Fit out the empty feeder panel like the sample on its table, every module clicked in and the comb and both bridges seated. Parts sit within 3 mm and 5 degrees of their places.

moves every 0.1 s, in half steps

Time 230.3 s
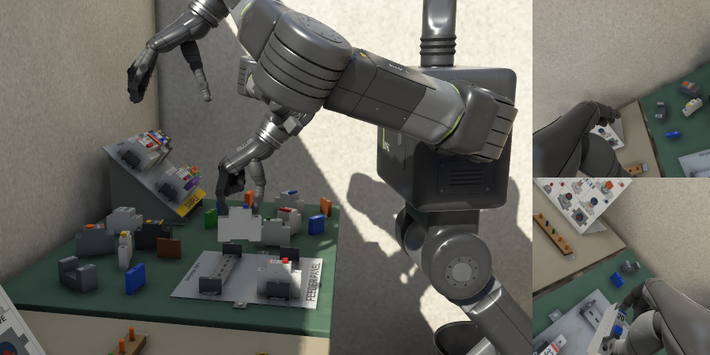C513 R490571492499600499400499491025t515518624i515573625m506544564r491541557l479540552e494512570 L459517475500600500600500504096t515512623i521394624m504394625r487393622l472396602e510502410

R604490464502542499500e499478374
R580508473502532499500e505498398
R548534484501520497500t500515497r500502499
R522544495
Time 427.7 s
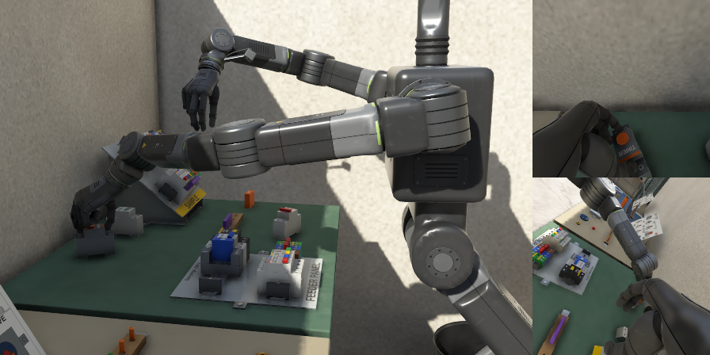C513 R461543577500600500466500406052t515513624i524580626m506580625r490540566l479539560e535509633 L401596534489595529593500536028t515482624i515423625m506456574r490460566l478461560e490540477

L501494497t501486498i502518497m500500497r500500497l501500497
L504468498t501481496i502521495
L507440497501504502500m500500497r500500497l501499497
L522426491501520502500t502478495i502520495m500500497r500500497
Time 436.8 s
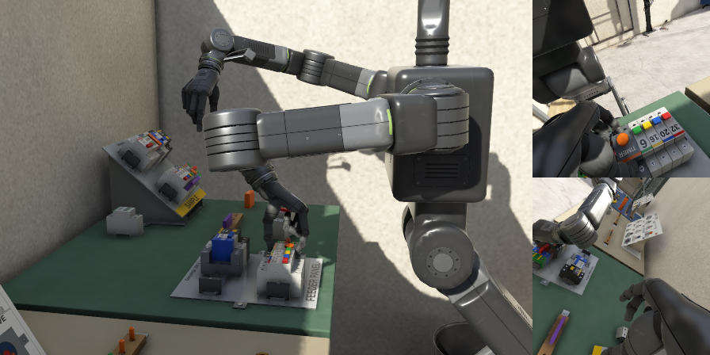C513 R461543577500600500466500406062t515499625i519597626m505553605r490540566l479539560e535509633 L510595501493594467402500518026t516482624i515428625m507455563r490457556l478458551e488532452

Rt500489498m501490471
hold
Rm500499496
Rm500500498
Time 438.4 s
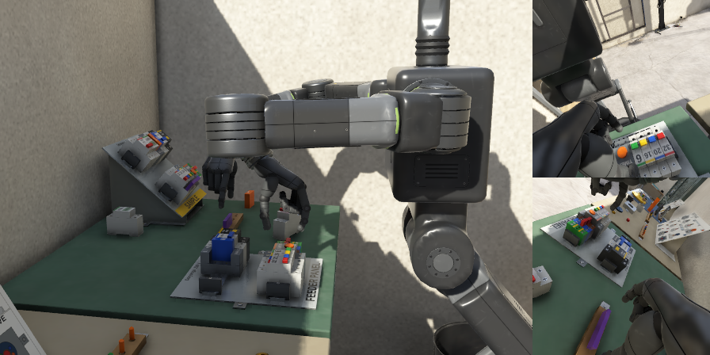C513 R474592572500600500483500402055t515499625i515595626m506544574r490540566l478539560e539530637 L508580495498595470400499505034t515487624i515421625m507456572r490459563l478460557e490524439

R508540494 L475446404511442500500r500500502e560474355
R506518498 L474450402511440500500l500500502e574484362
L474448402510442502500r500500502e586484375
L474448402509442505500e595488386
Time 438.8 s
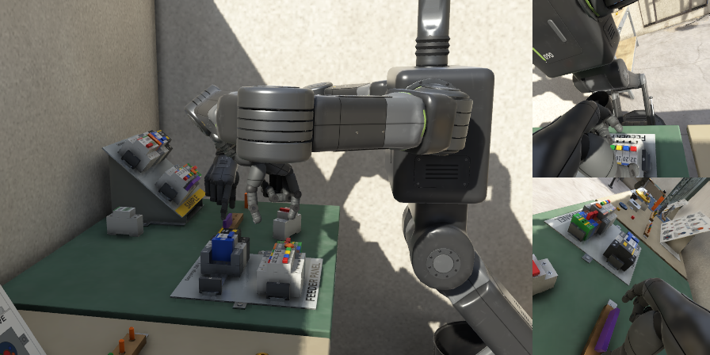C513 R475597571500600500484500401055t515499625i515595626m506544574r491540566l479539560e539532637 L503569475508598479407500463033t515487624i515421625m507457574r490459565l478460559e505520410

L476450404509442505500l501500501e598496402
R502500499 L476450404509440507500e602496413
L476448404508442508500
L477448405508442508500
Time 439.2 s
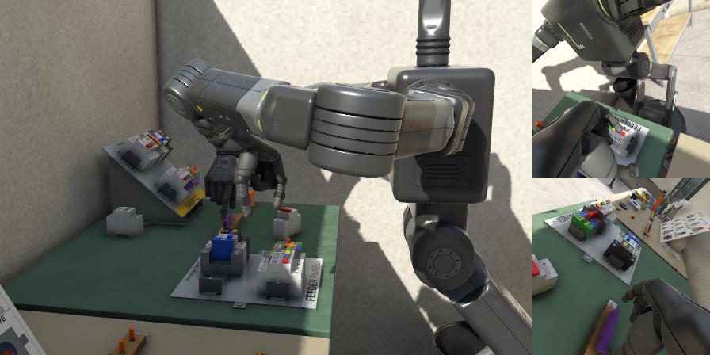C513 R475597571500600500484500401055t515499625i515595626m506544574r491540566l479539560e539532637 L497559455510599491431500427033t515487624i515421625m507457574r490459566l479461560e526519391

L478450407506442508500
L478450407504442509500
L478450407502442510500
L479450409502444510500
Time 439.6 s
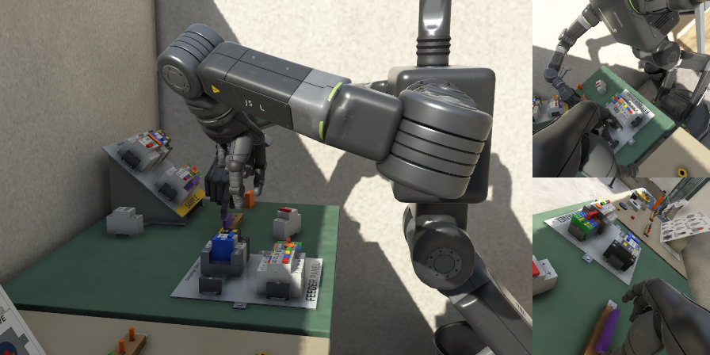C513 R475597571500600500484500401055t515499625i515595626m506544574r491540566l479539560e539532637 L492549436506600498468500405033t515487624i515421625m507457574r490459566l479461560e544521383

L481458415502448510500
L484472431501456508500
L490486456500470504500
L497496482
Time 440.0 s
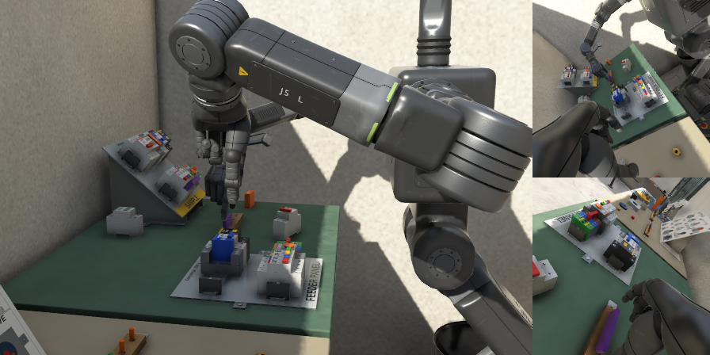C513 R475597571499600500484500401055t515499625i515595626m506544574r491540566l479539560e539532637 L488543421501600501499501400033t515487624i515421625m507457574r490459566l479461560e553523381

L499498498
L500498504498500501500
hold
hold
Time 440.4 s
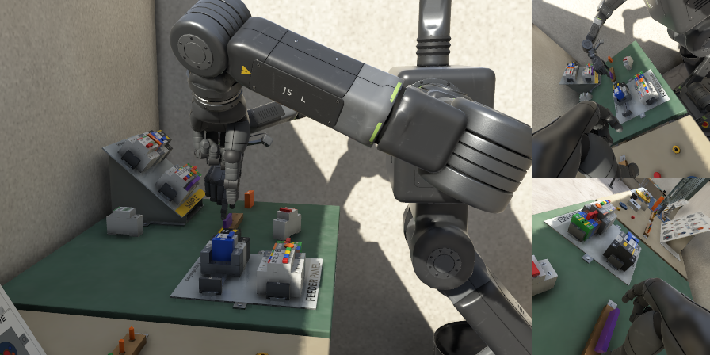C513 R475597571500600500484500401055t515499625i515595626m506544574r491540566l479539560e539532637 L488543420500600501501501400033t515487624i515421625m507457574r490459566l479461560e553523381

hold
hold
L502498504
R500500504 L501498506
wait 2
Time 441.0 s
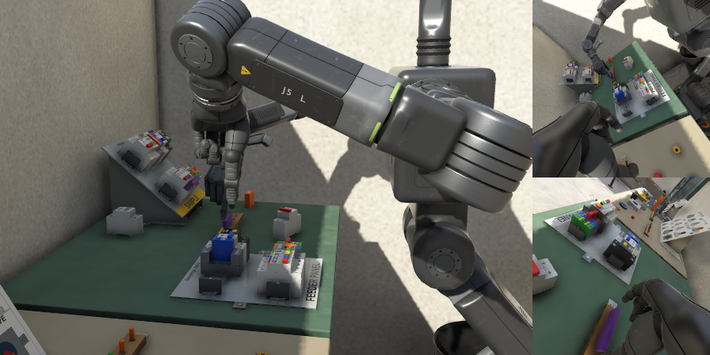C513 R475597571499600500484500401055t515499625i515595626m506544574r491540566l479539560e539532637 L488543421500600501501501400033t515487624i515421625m507457574r490459566l479461560e553523381

hold
R502508504501500497500
R502518506
R502524504
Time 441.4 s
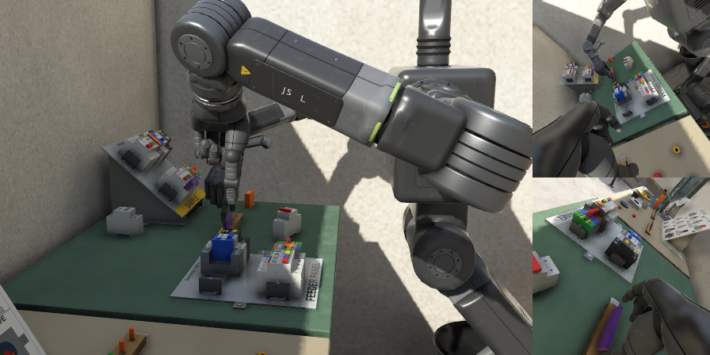C513 R475600572501600500484501401055t515499625i515595626m506544574r491540566l479539560e539533637 L488543421500600501501501400033t515487624i515421625m507457574r490459566l479461560e553523381

R501522502
R501514502
R501504502
hold
hold
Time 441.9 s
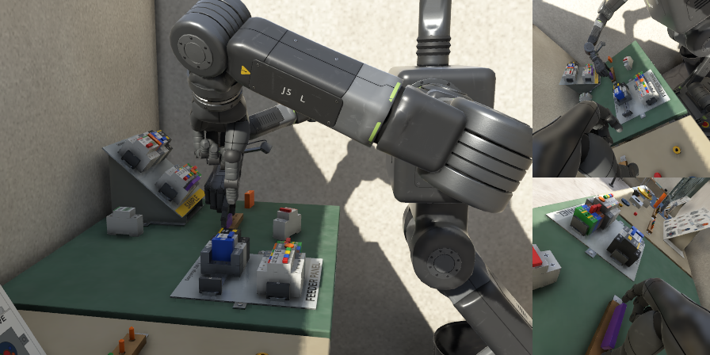C513 R475602572501600500484501401055t515499625i515595626m506544574r491540566l479539560e538535636 L488543421500600501501501400033t515487624i515421625m507457574r490459566l479461560e553523381

R500500500t500504500i500496500
R500504500499500503500
Rt500504500i500496500
R503500501t500504500i500496500
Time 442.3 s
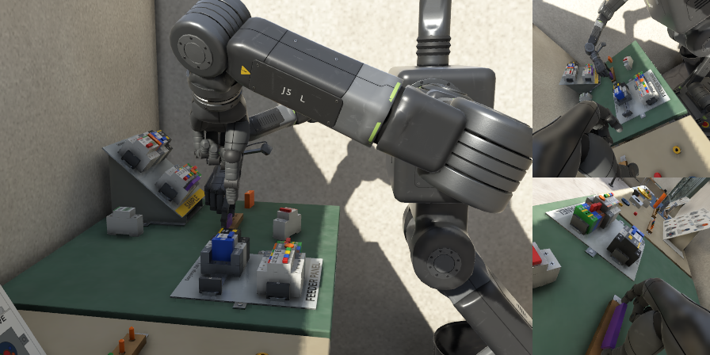C513 R475603572500600500484500401048t515504625i515590626m506544574r491540566l479539560e538535636 L488543421500600501501501400033t515487624i515421625m507457574r490459566l479461560e553523381

Rt500504500i500496500
Rt500504500i500496500
Rt500499500i500501500
Rt500505500i501495500m500500499r500500499l500500499
Rt500511500i501489500m501500497r500500497l501500497
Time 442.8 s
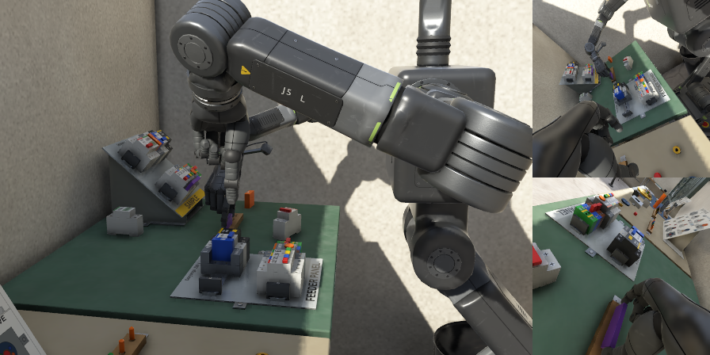C513 R475603572500600500484500401046t515505625i515588626m506544574r491540566l479539560e539535636 L488543421500600501501501400033t515487624i515421625m507457574r490459566l479461560e553523381

R501494502t500515500i501485500
R501470502m500500497r500500497l501501497
R505444496t501515499i501485499m500500497r500500497l501500497e502470506
R516432471m500500497l500500498e499462503
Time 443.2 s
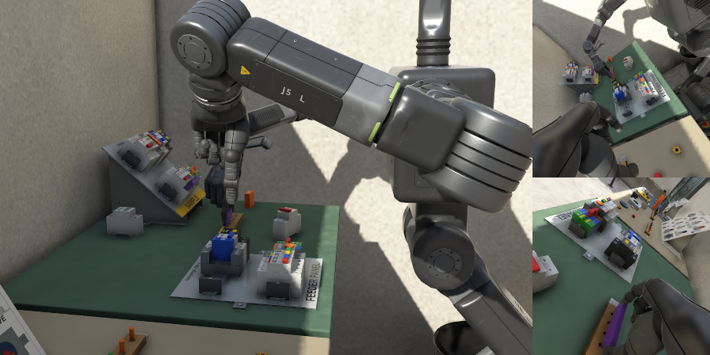C513 R475597571500600500484500401044t515507625i516587626m506544570r491540562l479539556e539532637 L488543421500600501501501400033t515487624i515421625m507457574r490459566l479461560e553523381

R529438444i500485499m500500497r499500497l500500498e492464497
R542454415m500500497r499500497l500500498e485472491
R551470396e471476478 L501498502
R554474386m500500497r500501498l500501498e463476470
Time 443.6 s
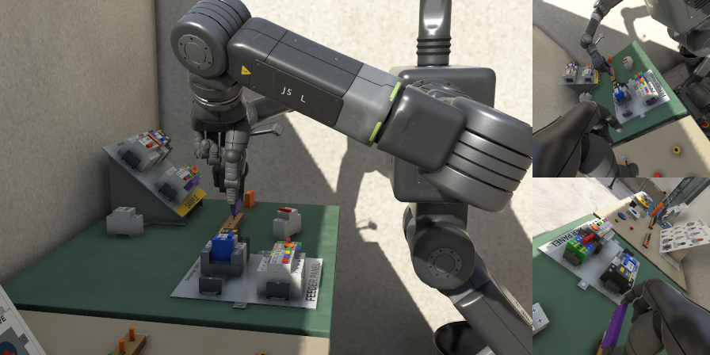C513 R483587555500600500484500401044t515506624i515586625m506544566r490539559l479539553e536526635 L488543421500600501501500400033t515487624i515421625m507457574r490459566l479461560e553523381

R554476388e454474459
R556478385e448472450
R556478387m500501498r500501499l500501499e447472442
R556476385e444470430
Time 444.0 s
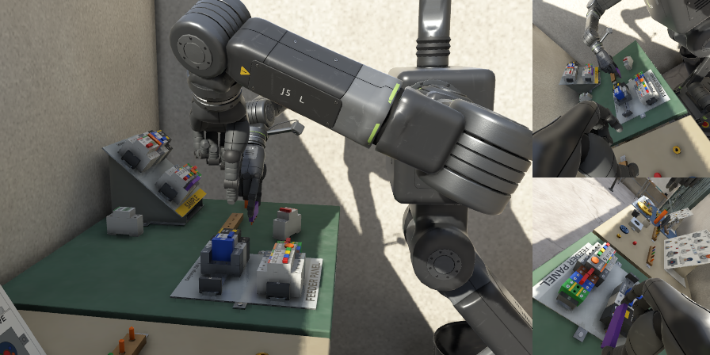C513 R494583530500600501484501401044t515506624i514586625m506544564r490541557l478540552e525520625 L488543421500600501501501400033t515487624i515421625m507457574r490459566l479461560e553524381

R556478385e443466418
R558484386r500501499l500501499
R557484384
R556490387
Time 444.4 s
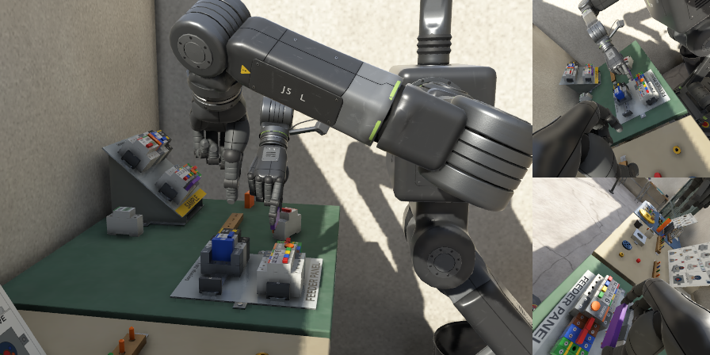C513 R506579506500600501484501401044t515506624i514586625m506545563r490542556l478542551e514514606 L488543421500600501501501400033t515487624i515421625m507457574r490459566l479461560e553523381

R552496393r499502499
R540512416e472506408
R530532442
R516546471
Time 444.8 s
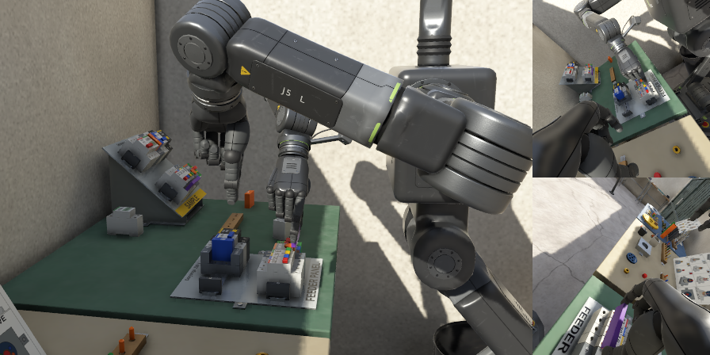C513 R515582487500600501484501401044t515506624i514586625m506545563r490543555l478542550e507515587 L488543420500600501501501400033t515487624i515421625m507457574r490459566l479461560e553523381

R507548491
R501534502
hold
hold
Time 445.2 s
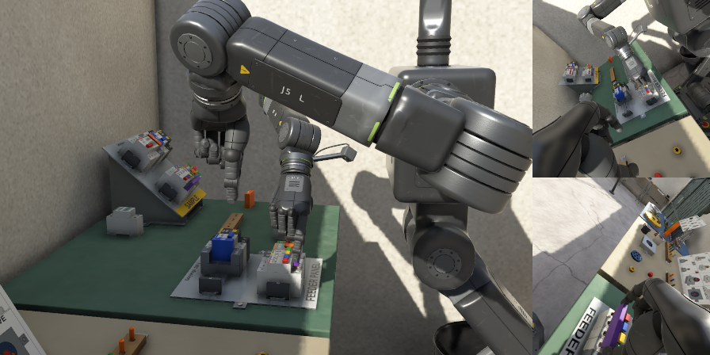C513 R515589486500600500484500401044t515506624i514586625m506545563r490543555l478542550e506521585 L488543421500600500501500400033t515487624i515421625m507457574r490459566l479461560e553523381

hold
R501502502500498500500
R501506502
R501508502
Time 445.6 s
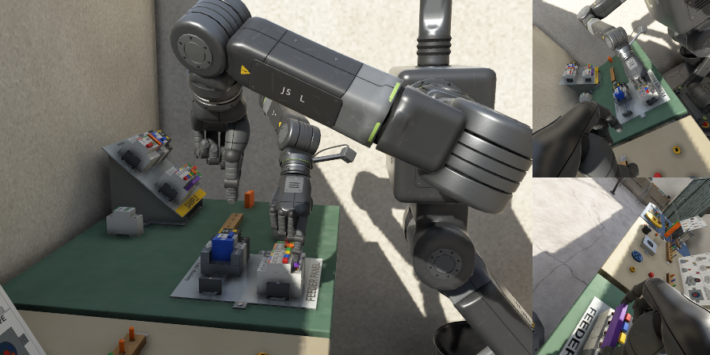C513 R515590485500600500485500401044t515506624i514586625m506545563r490543555l478542550e506521585 L488543421500600501501501400033t515487624i515421625m507457574r490459566l479461560e553523381

R501508502
R501510502
R501510502
R501510502
